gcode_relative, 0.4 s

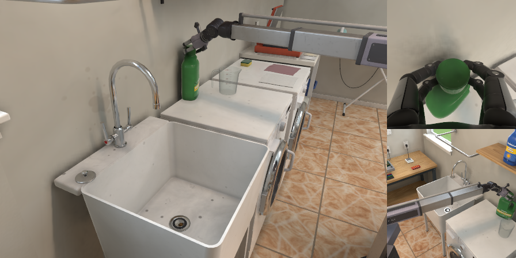R 640 -986 1114, 28 -78 -56, -94 -34 1, 37, tips 19 -24 145, 18 29 145, -18 35 145, -18 -31 145. Camera 1083 472 1462, -27 -83 -48, -95 30 1

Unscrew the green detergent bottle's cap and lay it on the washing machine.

G91 G1 X0.8 Y-1.7 Z0.2 A-0.1 B0.2 C19.6 S22.4
